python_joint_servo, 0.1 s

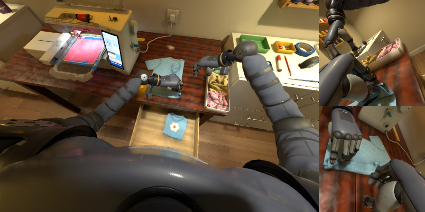R joints 46 37 -43 99 70 -74 -21, 544 -131 328, 0 0 -100, 46 89 0, 26, tips 15 26 124, 21 67 126, 4 67 125, -13 67 122, -28 69 109. L joints 20 21 -35 98 81 -51 -55, 472 -36 263, 12 -53 -84, -19 81 -55, 0, tips 13 -40 124, 22 -50 126, 2 -48 124, -12 -47 122, -28 -49 109. Torso joints 658. Base. Camera 110 11 802, 41 8 -91, 19 -98 0
right.servo_j([0.797, 0.650, -0.746, 1.721, 1.227, -1.291, -0.374])
right.gripper.move(0.026)
right.move_thumb(0.015, 0.026, 0.124)
right.move_index(0.021, 0.067, 0.126)
right.move_middle(0.004, 0.067, 0.125)
right.move_ring(-0.013, 0.067, 0.122)
right.move_little(-0.028, 0.069, 0.109)
left.servo_j([0.344, 0.367, -0.619, 1.707, 1.413, -0.882, -0.967])
left.gripper.move(0.000)
left.move_thumb(0.013, -0.040, 0.124)
left.move_index(0.022, -0.050, 0.126)
left.move_middle(0.002, -0.048, 0.124)
left.move_ring(-0.012, -0.047, 0.122)
left.move_little(-0.028, -0.049, 0.109)
torso.move(0.658)
base.move(0.000, 0.000, 0.000)

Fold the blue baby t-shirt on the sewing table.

right.move_thumb(0.015, 0.026, 0.125)
right.move_index(0.021, 0.066, 0.126)
right.move_middle(0.004, 0.068, 0.125)
right.move_ring(-0.012, 0.068, 0.122)
right.move_little(-0.028, 0.068, 0.109)
left.servo_j([0.278, 0.377, -0.559, 1.683, 1.559, -0.869, -1.144])
left.gripper.move(0.001)
left.move_thumb(0.019, -0.075, 0.105)
left.move_index(0.018, -0.028, 0.114)
left.move_middle(0.005, -0.039, 0.119)
